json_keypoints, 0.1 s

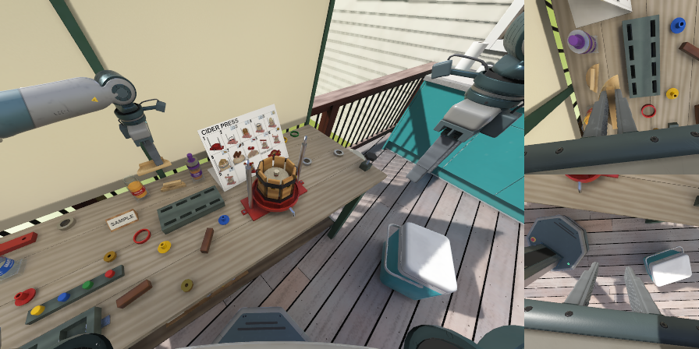R 417 -380 376, 0 0 -100, 50 -87 0, 49. L 627 374 236, 5 3 -100, -85 -52 -6, 13. Base. Head -1 46. Camera 135 -1 665, 69 -1 -72, -2 -100 0
{"right": {"points": [416.8, -380.6, 495.9, 399.7, -350.3, 375.9, 434.1, -410.3, 375.8]}, "left": {"points": [621.6, 370.2, 356.1, 613.3, 365.2, 235.3, 641.6, 382.4, 237.2]}, "base": [0.0, 0.0, 0.000], "head": [-0.019, 0.804]}

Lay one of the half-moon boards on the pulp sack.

{"right": {"points": [416.6, -381.2, 495.6, 399.6, -350.7, 375.7, 434.0, -410.7, 375.5]}, "left": {"points": [629.5, 284.8, 361.3, 625.6, 282.3, 241.0, 642.7, 292.6, 241.9]}, "base": [0.1, -0.1, 0.000]}
